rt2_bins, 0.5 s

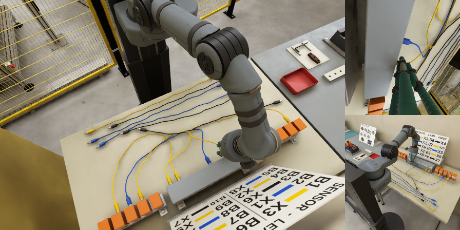R 605 50 934, -25 0 -97, -50 -86 13, 19. Base. Camera 730 -199 1683, -42 17 -89, 44 90 -4

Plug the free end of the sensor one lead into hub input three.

0 128 128 128 129 128 129 188 128 128 128
